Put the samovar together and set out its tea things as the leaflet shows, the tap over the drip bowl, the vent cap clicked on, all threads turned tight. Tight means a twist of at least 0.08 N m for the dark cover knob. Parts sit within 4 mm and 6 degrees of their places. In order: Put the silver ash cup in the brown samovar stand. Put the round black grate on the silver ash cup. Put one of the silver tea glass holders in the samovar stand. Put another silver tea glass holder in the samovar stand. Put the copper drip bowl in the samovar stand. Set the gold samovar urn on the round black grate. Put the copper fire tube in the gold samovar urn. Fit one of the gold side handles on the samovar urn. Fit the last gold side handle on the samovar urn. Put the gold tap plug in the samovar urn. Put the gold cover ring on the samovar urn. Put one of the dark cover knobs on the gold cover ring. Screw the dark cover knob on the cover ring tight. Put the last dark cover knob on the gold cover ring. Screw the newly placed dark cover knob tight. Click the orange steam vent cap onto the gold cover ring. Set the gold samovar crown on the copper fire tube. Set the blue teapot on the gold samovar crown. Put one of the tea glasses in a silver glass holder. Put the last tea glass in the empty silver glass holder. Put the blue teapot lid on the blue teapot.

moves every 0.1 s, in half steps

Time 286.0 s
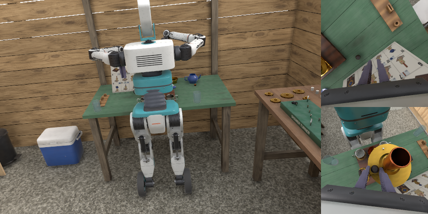C526 R492647749479590462413500549034e569598735 L398679788500600500413500550019e361603723

R500500500530500482500
R500500502530500484500
R498500502530500484500
R498500500530500484500
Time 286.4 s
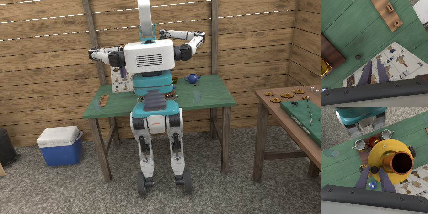C526 R492647749491598484413500550034e568592735 L398679788500600500413500550019e361603723

R500500500530500482500
R500500500522492486500
R500500500510476494500
R500500500502458500500e500496500
